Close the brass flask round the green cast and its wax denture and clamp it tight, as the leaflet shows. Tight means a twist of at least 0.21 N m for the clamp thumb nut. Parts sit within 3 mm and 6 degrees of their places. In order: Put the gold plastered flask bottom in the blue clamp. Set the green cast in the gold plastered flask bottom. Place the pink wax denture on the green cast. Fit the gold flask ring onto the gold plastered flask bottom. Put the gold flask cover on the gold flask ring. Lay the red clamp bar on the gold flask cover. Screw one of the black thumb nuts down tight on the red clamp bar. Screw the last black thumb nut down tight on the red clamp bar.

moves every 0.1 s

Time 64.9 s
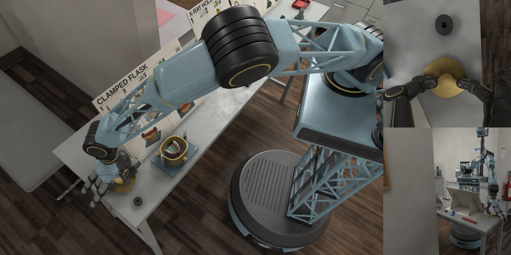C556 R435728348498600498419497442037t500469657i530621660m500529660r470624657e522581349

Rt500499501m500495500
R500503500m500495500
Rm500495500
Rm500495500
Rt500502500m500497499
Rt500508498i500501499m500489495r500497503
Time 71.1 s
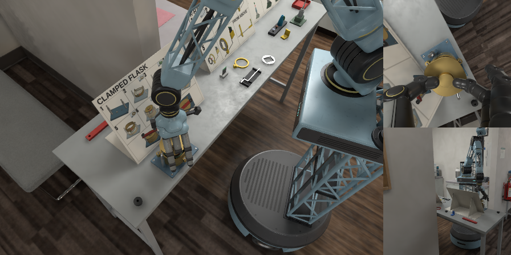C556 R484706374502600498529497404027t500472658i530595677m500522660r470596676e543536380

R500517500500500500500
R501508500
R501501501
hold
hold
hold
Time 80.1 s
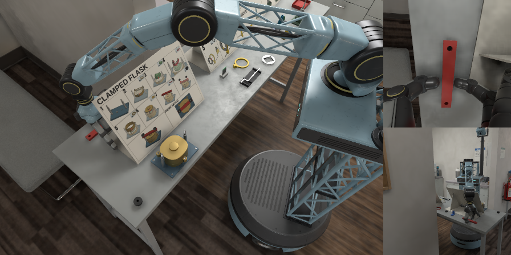C556 R406730408503600497577496436028t500472657i530625657m500523660r470625657e503601406

Rm500495500
Rt500503501m500499500
Rt500503501
Rt500503501m500501500
Rt500503501
Rt500503501
Rt500500501
Rt500503499i500498501m500490496r500498501
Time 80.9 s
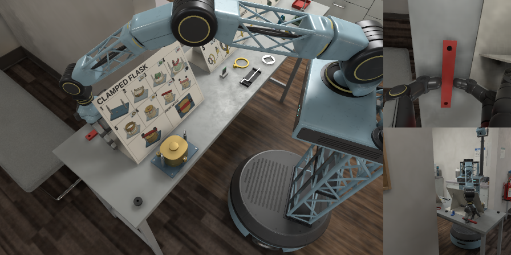C556 R406730408503600497577496436022t500477657i530625657m500522660r470625657e503601406

Rt500509496i500495504m500481490r500495504
Rt500514493i500492506m500475485r500492506
Rt500513494i500492506m500478487r500492506
Rt500514494i500492506m500477487r500492506
Ri500492506r500492505
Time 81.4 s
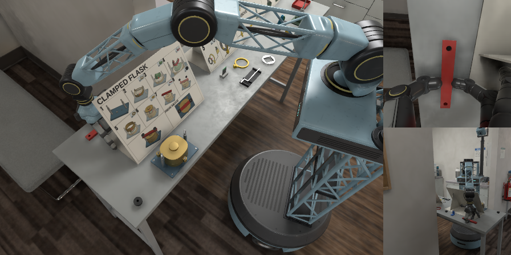C556 R406731407503600497577495436018t500478656i530617663m500519659r470615664e503602406

Rr500492505
Ri500492505r500492505
Ri500492505r500492505
R501502500
R500500500i500492505r500492505
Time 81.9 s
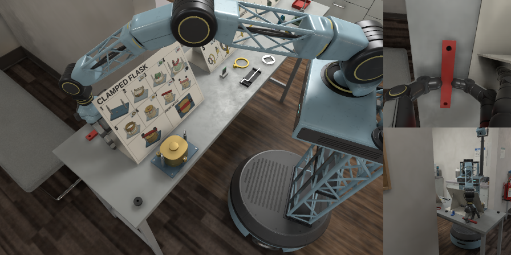C556 R407730407505600496577494436017t500478656i530613665m500519659r470610668e502602406

R500498500
R499493501i500492505r500492505
R499487501t500514493i500492505r500492505
R500482500i500492505r500492504
R500479500i500492504r500492504
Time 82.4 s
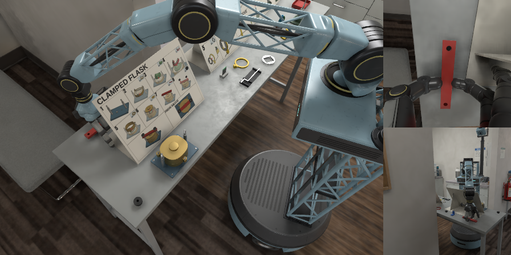C556 R407726407504600496577494436017t500478656i530604671m500519659r470600674e503598406

R500479500i500492504m500477487
R500483500i500493504
R500488500
hold
hold
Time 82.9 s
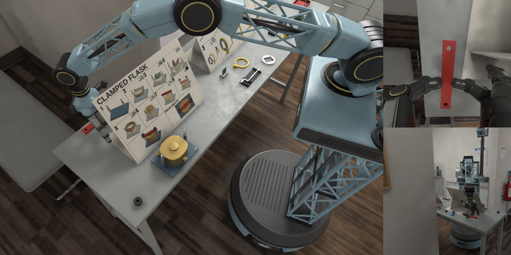C556 R406719407504600497577495437017t500478656i530595676m500519659r470595676e505593406

hold
hold
R500492498
R499487495
R497487487
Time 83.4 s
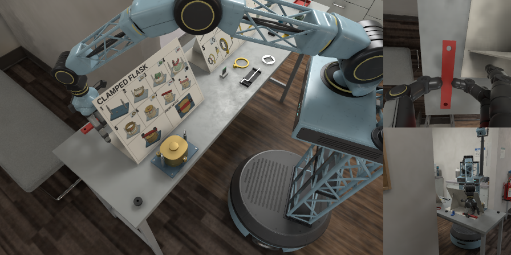C556 R406717406504600497577495436017t500478656i530595677m500519659r470595676e505592406

R494491478
R491495468e497508479
R490497460
R488498452
R488498447
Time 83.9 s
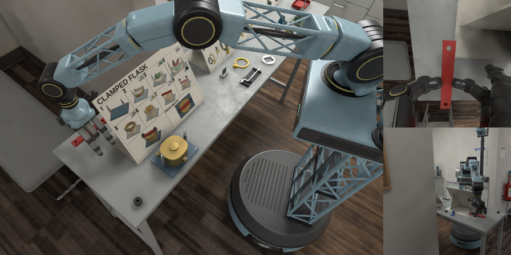C556 R401714388504600496577495437017t500478656i530595677m500519659r470595676e504597395

R492496447
R498492449
R507486451501500500500
R515482453
R523478459501499499500
